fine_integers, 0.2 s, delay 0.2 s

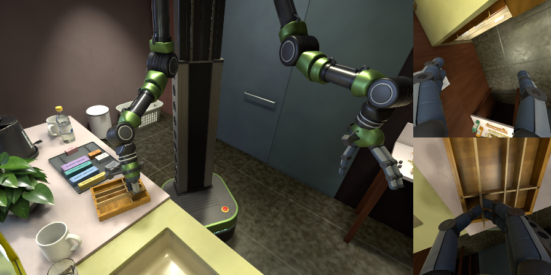R 338 -395 56, -11 0 -99, -97 -20 11, 0, tips 0 -7 145, 12 7 146, -12 7 146. L 727 221 305, 48 0 -88, -88 0 -48, 126, tips 0 75 145, 12 -74 147, -12 -74 147. Base. Camera 1002 -383 711, -78 32 -54, 35 94 6
33761,-39525,5567,23797,-19332,-1368,0,0,-693,14463,1152,695,14644,-1151,705,14634,72684,22073,30492,-19422,19427,-4938,12610,0,7519,14542,1151,-7410,14652,-1152,-7410,14652,0,0,0

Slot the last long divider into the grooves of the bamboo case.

33765,-39565,4794,23894,-19349,-1569,0,0,1560,13223,1152,-1398,13559,-1152,-1351,13602,72703,22051,30473,-19419,19422,-4946,12610,0,7519,14542,1151,-7410,14652,-1151,-7410,14652,-21,-8,0
